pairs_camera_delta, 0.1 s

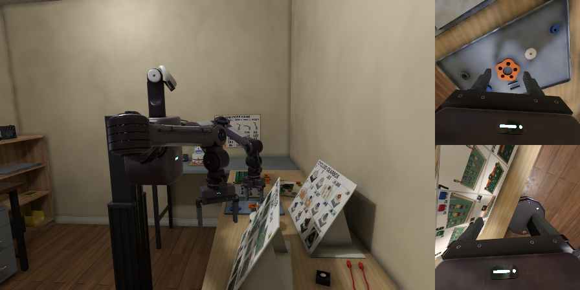R 2 253 860, 3 99 15, -95 7 -30, 110. L 194 290 1374, 3 99 15, 82 6 -57, 71. Base. Camera 545, -3 -99 -15

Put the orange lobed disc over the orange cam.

R: position x=+0 y=+0 z=+0 | L: position x=+1 y=+16 z=+2 rotation rx=+0.0 ry=+0.1 rz=+0.0 | base forward=+0 left=+0 turn_left=+0.0
